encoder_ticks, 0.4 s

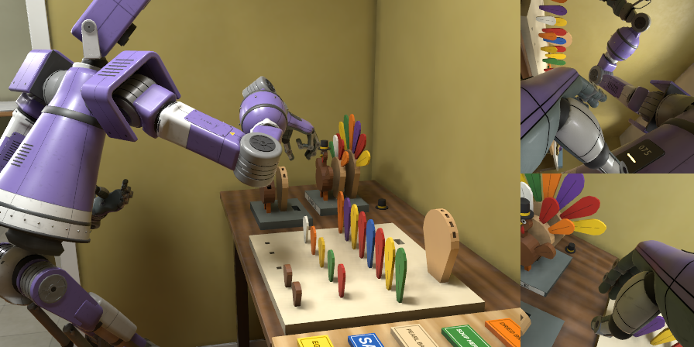R joints 57 62 -20 125 36 -98 77, 499 -337 231, 16 8 -98, 75 -65 7, 31, tips 15 24 124, 24 70 126, 6 70 125, -10 40 66. L joints -12 18 -13 109 130 -92 7, 104 34 178, -57 -44 70, -57 82 4, 96, tips 15 12 123, 21 -106 124, 4 -106 125, -13 -107 122. Torso joints 421. Base. Camera -690 -1204 583, 73 63 -27, 64 -76 -3
2701,2748,1815,3471,2457,933,2921,31,15,24,124,24,70,126,6,70,125,-10,40,66,1917,2252,1895,3293,3522,1003,2133,96,15,12,123,21,-106,124,4,-106,125,-13,-107,122,421,0,0,2048

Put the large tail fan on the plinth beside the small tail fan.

2474,2956,1983,3407,2586,1143,2893,31,15,24,124,23,70,126,6,70,125,-10,40,66,1918,2252,1894,3291,3522,1002,2132,96,15,12,123,21,-106,124,4,-106,125,-13,-107,122,422,0,0,2048
